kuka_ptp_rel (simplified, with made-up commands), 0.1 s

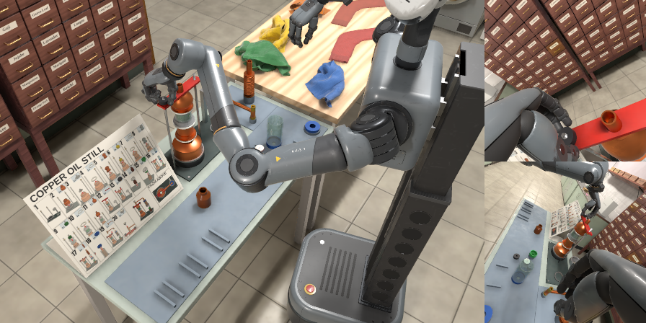R joints 51 145 -45 144 156 -42 -43, 365 -297 1119, 0 0 -100, 67 74 1, 9, tips 17 34 123, 25 60 124, 6 59 125, -13 40 67. L joints 62 38 -42 92 42 -87 49, 692 101 1098, 0 0 -100, -100 3 0, 29, tips 17 -24 124, 26 -70 125, 6 -70 125, -13 -40 67. Torso joints 686. Base. Camera 140 992 1956, 22 -63 -74, -95 -32 0

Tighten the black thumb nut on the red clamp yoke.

R: PTP_REL {A1 0.12, A2 0.07, A3 -0.12, A4 -0.07, A5 0.10, A6 -0.14, A7 -0.13}
R: GRIP(9.1)
L: PTP_REL {A1 0.04, A2 -0.05, A3 -0.04, A4 -0.03, A5 -0.03, A6 -0.03, A7 0.03}
L: GRIP(23.7)
L: SET_thumb({thumb_x -0.1, thumb_y 3.2, thumb_z -1.0})
L: SET_middle({middle_x 0.0, middle_y 1.8, middle_z 0.0})
